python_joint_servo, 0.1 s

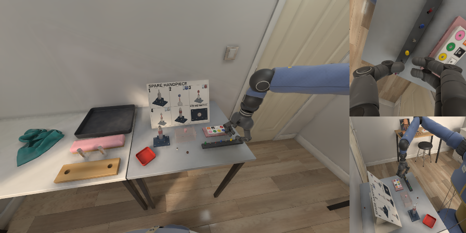R joints 115 53 -120 124 -75 7 120, 618 -314 43, 0 -1 -100, 78 62 -1, 14, tips 0 -18 156, 15 18 160, -15 18 160. Torso joints 574. Base. Camera 138 1 599, 75 7 -66, 9 -100 0
arm.servo_j([2.004, 0.926, -2.090, 2.170, -1.304, 0.115, 2.093])
arm.gripper.move(0.014)
arm.move_thumb(0.000, -0.018, 0.156)
arm.move_index(0.015, 0.018, 0.160)
arm.move_middle(-0.015, 0.018, 0.160)
torso.move(0.574)
base.move(0.000, 0.000, 0.000)

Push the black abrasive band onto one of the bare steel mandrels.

arm.servo_j([1.999, 0.929, -2.092, 2.171, -1.296, 0.107, 2.091])
arm.gripper.move(0.016)
arm.move_thumb(0.000, -0.020, 0.160)
arm.move_index(0.015, 0.019, 0.160)
